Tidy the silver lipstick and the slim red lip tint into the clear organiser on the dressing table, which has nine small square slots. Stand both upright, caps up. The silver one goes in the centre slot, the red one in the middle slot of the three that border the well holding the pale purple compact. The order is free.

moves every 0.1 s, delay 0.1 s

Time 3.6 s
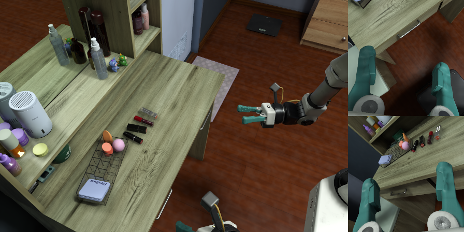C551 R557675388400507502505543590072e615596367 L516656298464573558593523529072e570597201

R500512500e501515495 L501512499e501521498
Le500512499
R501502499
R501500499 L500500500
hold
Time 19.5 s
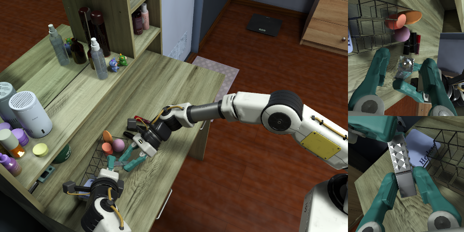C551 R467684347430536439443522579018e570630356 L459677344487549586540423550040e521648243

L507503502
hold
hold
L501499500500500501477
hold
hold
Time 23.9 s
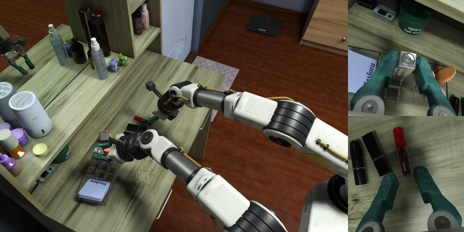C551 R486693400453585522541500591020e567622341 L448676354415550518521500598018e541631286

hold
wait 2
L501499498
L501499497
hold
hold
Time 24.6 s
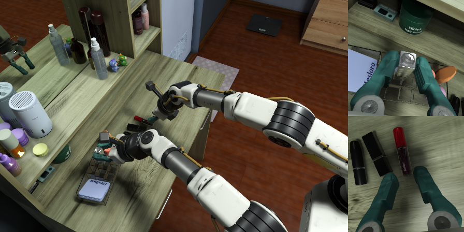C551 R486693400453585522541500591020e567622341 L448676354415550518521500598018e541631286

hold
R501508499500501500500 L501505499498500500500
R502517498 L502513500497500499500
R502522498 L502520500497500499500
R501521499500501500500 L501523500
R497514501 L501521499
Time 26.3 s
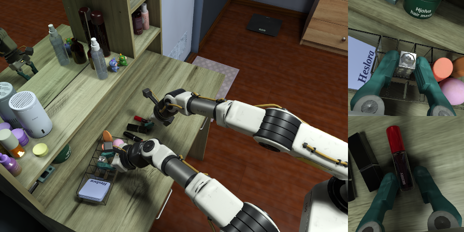C551 R482703401453586522543500591017e564631343 L449689354416552516521504598018e541639288

R500499499500500501495
hold
hold
hold
hold
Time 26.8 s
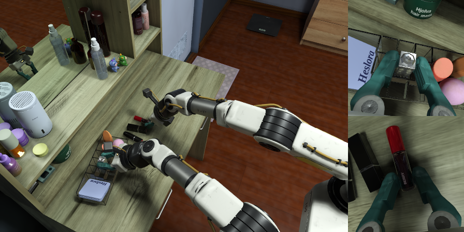C551 R482703401452585522543500590017e564631343 L449689354416552516521504598031e541639288

L501499499
R501493499 L502494499
R501484499 L503484499
R501473495500498501500 L505473498501501499500
R500466490500495503500 L507468497503502497500
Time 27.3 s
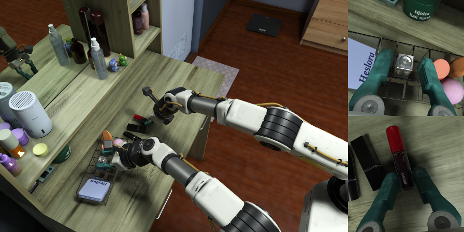C551 R482697401452585521541501591017e565628343 L449683354416552517521503598032e541635287

R498469483501491507500e511474500 L507473496506504493500
R495481477501487510500e515475505 L507484496509505489500
R494493472501485512500 L506494496511507486508
R494498470501484512500 L506499497512508485500
R495498470501484512500 L506499497512508484500
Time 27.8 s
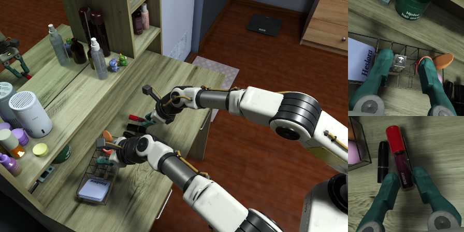C551 R480691390436576512523504597017e572617345 L452678353428562531529485595032e538625278

R495497470501483513500 L507499497512508484500
R495497470501483513500 L507498497513508485500
R495497470500483513500 L507498497513509485500
R495496470500484513500 L507498496513509485500
R496497471500484513500 L507498496513509484500
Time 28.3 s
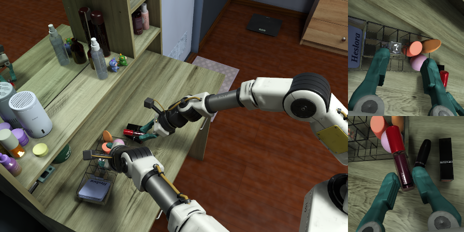C551 R477689375421560492493504600017e580615357 L455677352452569555534457584040e530626265

R496497470501484513500 L507498496513508484500
R496497470501483513500e508517524 L506498497513508484500
R496497470501483513500 L506498497512508485500
R496497473500484512500 L506498496512508485500
R497497476500487510500 L506497496511507487500
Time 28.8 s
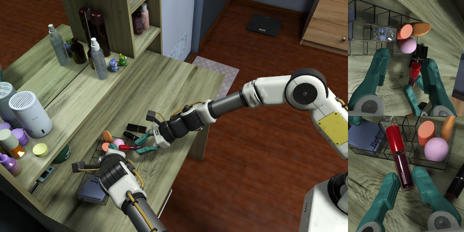C551 R475688363415545473469499595017e584621367 L458676351475566571531436570040e524636256

R498498482500490508500 L505498497508505490500
R500498488500494505500 L503498498505503494500
R501499495500497503500
hold
hold
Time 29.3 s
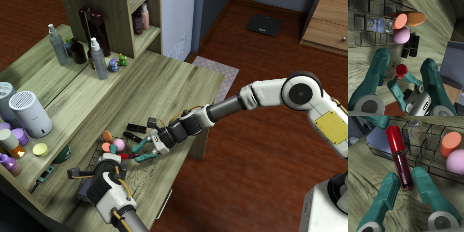C551 R474688358415539465460496592017e583624368 L459676351484562577527428563040e523641255

hold
hold
hold
L502500500
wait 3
L507502501501499500500
L513506503502498500500
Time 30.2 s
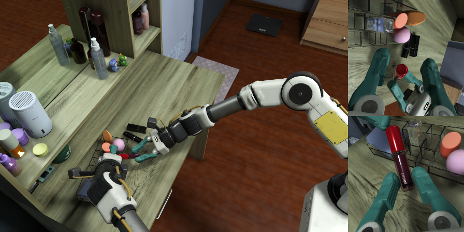C551 R474688358415539465460496592017e583624368 L459676351484562577527428563040e523641255

L516509504502498501500
L515509504
L512508504501499500500
L510506504
hold
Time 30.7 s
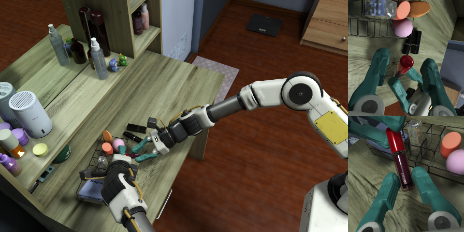C551 R474688358415539465460496592017e583624368 L465681353482560578526426562040e523639251

hold
L501499499
L501499499500500500474
hold
hold
hold
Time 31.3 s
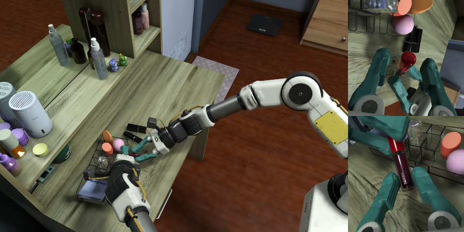C551 R474688358415539465460496592017e583624368 L466681354482560578526426562021e523639251

hold
L501499500500500500496
hold
hold
R501499499500500500518
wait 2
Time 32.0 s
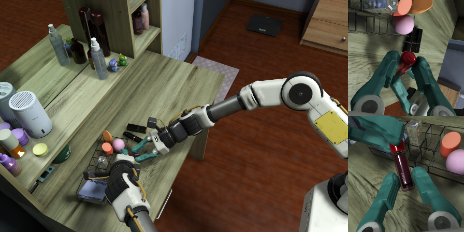C551 R474688358415539465460496592017e583624368 L466681354482560578526426562016e523639251

hold
L501499499
hold
R502499500 L500498498
R509495503 L494493495500501501500
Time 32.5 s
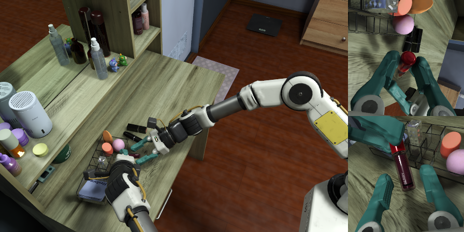C551 R474688358415539465460496592035e583624368 L466681354482560578526426562016e523639251

R518491507 L489487492500502503500
R528487512501503497500 L490484491499505508500
R533487516501507493500 L495484492498507513500
R532489518501511488500 L500485493497509516500
R527493518501513486538 L501486493497510517500
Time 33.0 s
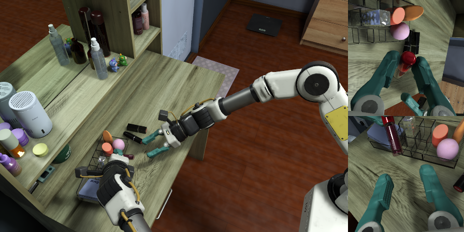C551 R486683364416546472467498594035e592613367 L462675350480559578541433561016e523638249

R524495517502514485500 L501486493497510517500
R523496517502514485500 L501487494497510518500
R523495516502514485500 L502486494497510517500
R522494515501513486500 L503487494497511517500
R517495512501511489500 L502486493497511517500
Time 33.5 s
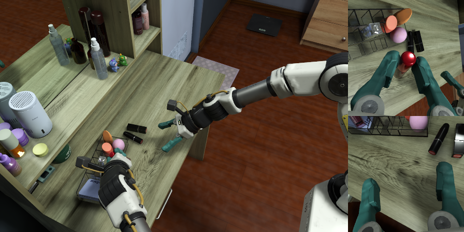C551 R497681372425565491488501599072e595600355 L463669347477557579568451555016e523636245

R512496509501508492500 L502487494498511517500
R507498505 L500487494498510518500
L499490495497510517500
L492496497497510518500
L484505500497510517500
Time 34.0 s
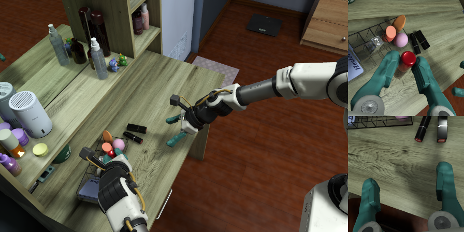C551 R500681374429570496495500600072e595598350 L462664345475554580587477543016e523636241

L473516504498510516500
L467523505498509515500
R501499500 L471524505498507512500
L479518503499504509500
L490509502
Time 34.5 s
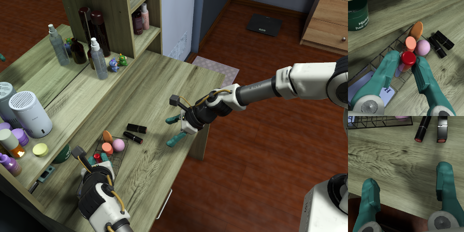C551 R499681374429570497495500600072e595598350 L449674347475552582595498531016e522649253

L497502500500500502500
hold
hold
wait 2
L501507499
L500514499
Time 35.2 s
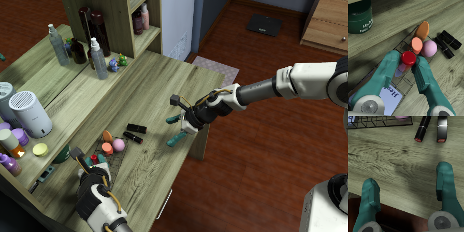C551 R500681374429570497495500600072e595598350 L448675347474551582595499531016e522650255

L500521499
L501522499
L502521499
L502519499
L501514499
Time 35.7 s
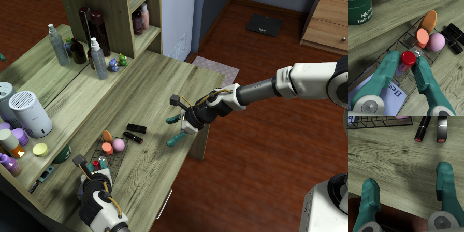C551 R500681374429570497495500600072e595598350 L447685347474551582595499531016e522655255

L501510500
hold
hold
hold
L502499499500500501510
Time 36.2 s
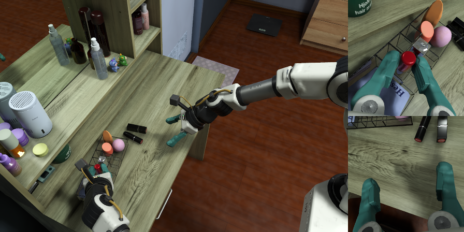C551 R500681374429570497495500600072e595598350 L447688347474551582595499531016e523657256

L502499499500500501506
hold
L501499499
L501494498
L502486497
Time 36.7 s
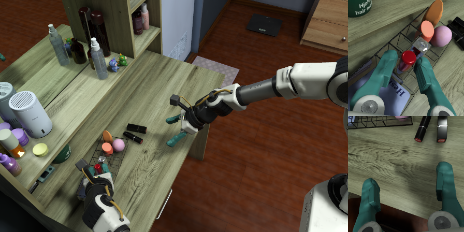C551 R500681374429570496495500600072e595598350 L447687347473551582595500531022e522657255

L503476496
L505469494
L511464489
L520464481
L528467476500500500540
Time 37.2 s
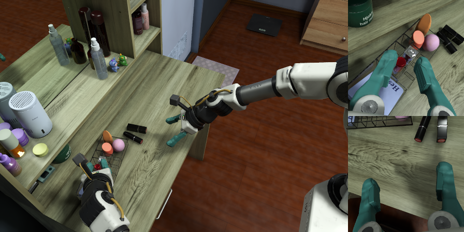C551 R500681374429570496495500600072e595598350 L452673342473551582595500531022e521648245

L531471474500501500540
L528476478500501499540
L522483483500501499540
L514489490500500499533
hold
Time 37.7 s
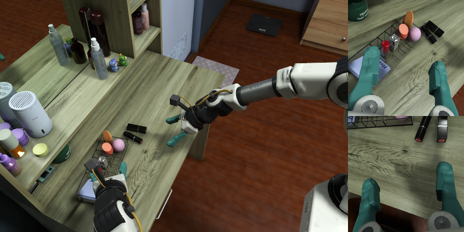C551 R500681374429570496495500600072e595598350 L462665334473551582595500531062e524638229

hold
L501499500500501500500
hold
hold
hold
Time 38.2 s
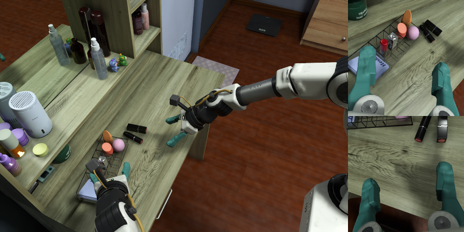C551 R500681374429570497495500600072e595598350 L462664334474551582595500531072e524639229

hold
hold
hold
L501498500
hold
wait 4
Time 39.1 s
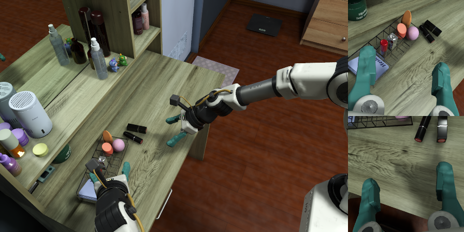C551 R500681374429570497495500600072e595598350 L462664334474551582595500531072e524638229

hold
hold
hold
hold
hold
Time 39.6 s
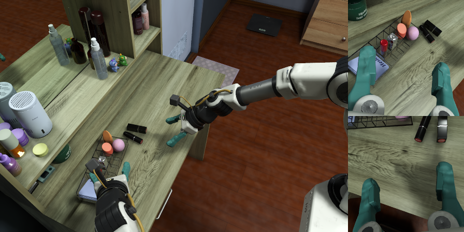C551 R500681374429570497495500600072e595598350 L462664334474551582595500531072e524638229

done
